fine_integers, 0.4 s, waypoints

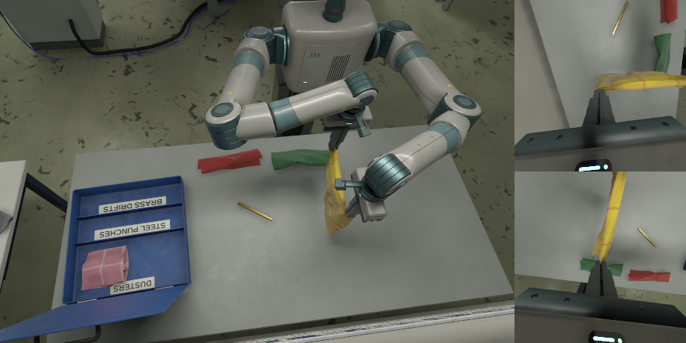R 444 -42 1193, 1 0 -100, 0 -100 0, 3. L 670 -42 1193, -2 1 -100, -100 0 2, 2. Base. Camera 939 -376 2045, -45 8 -89, 12 99 4
44358,-4174,119270,-31396,16,-136,295,67028,-4172,119273,22122,-22200,-266,225,0,0,0

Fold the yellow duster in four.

45121,-6276,118770,-31365,-23,57,6,67791,-6274,118773,22278,-22172,-95,0,-3,42,4
